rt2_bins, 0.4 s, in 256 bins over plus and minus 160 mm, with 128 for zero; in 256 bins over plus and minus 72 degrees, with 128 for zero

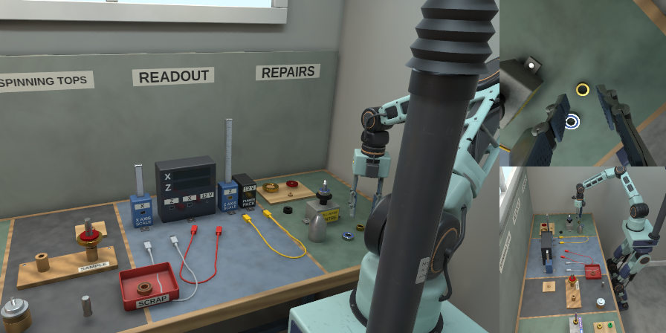R 458 -295 64, 0 0 -100, -56 -83 0, 45. Base. Camera -348 456 621, 84 -39 -38, -41 -91 3

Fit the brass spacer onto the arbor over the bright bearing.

0 129 128 119 128 128 128 171 128 128 128
